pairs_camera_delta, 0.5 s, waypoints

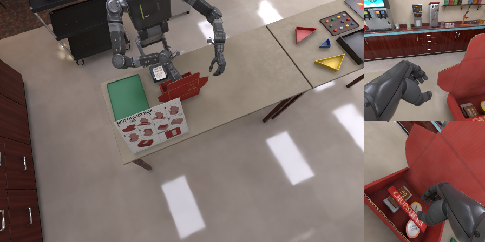R -32 -277 1380, 2 39 92, 64 70 -31, 29, tips 15 27 124, 21 70 125, 4 71 125, -12 70 122, -27 72 109. L 213 -338 1313, -40 68 61, -51 -72 47, 30, tips 15 -24 124, 21 -69 125, 4 -69 125, -12 -69 121, -27 -72 109. Base. Camera 1309, -3 -35 -94

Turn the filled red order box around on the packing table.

R: position x=-25 y=+13 z=-12 rotation rx=-3.0 ry=-8.0 rz=-18.6 grip=+1 thumb thumb_x=+0 thumb_y=-3 thumb_z=+0 index index_x=+0 index_y=-1 index_z=+0 middle middle_x=+0 middle_y=-2 middle_z=+0 ring ring_x=+0 ring_y=+0 ring_z=+0 little little_x=+0 little_y=+0 little_z=+0 | L: position x=-32 y=-10 z=+22 rotation rx=-1.0 ry=+24.4 rz=+18.8 thumb thumb_x=+0 thumb_y=+0 thumb_z=+0 index index_x=+0 index_y=+0 index_z=+0 middle middle_x=+0 middle_y=+0 middle_z=+0 ring ring_x=+0 ring_y=+0 ring_z=+0 little little_x=+0 little_y=+0 little_z=+0 | base forward=+0 left=+0 turn_left=+0.0
